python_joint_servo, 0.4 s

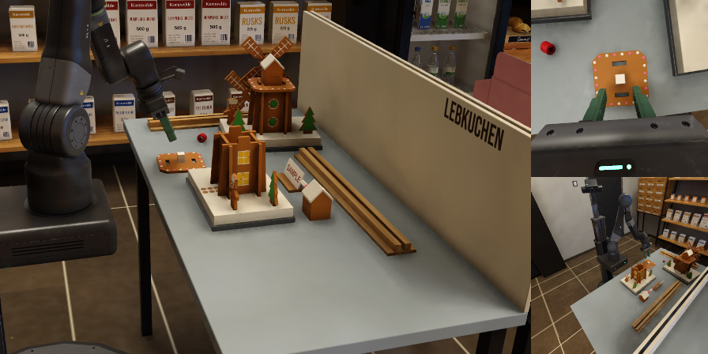R joints -53 26 126 -51 25 105, 365 222 90, 38 -3 -93, -9 -100 0, 41. Torso joints 426. Base. Camera -9 -1570 775, 31 86 -40, 95 -32 4
arm.servo_j([-0.932, 0.457, 2.193, -0.889, 0.428, 1.833])
arm.gripper.move(0.041)
torso.move(0.426)
base.move(0.000, 0.000, 0.000)

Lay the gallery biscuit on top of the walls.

arm.servo_j([-0.899, 0.500, 2.201, -0.993, 0.386, 1.913])
arm.gripper.move(0.037)
